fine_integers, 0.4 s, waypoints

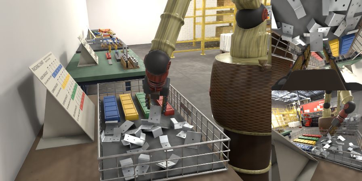R 431 331 131, 15 -59 -79, 99 7 13, 47. Base. Camera 264 1210 500, 26 -91 -31, -97 -25 -6
43067,33113,13118,17795,18231,-4578,4703,0,0,0

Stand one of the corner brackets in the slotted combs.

53418,25511,13509,12785,17478,-6623,3759,12,-6,1
